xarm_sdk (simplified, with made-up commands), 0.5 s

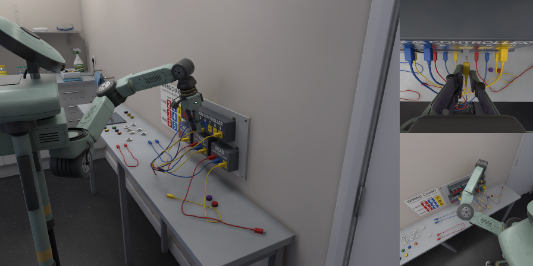R 713 12 257, 25 2 -97, 9 -100 0, 14. Base. Camera 212 -1123 678, 39 86 -34, 91 -41 1
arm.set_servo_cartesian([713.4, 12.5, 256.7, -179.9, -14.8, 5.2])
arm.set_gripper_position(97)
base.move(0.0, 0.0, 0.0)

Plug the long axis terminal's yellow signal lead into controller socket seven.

arm.set_servo_cartesian([725.4, 15.2, 255.5, -179.9, -15.3, 5.8])
arm.set_gripper_position(0)
base.move(0.1, 0.0, 0.0)
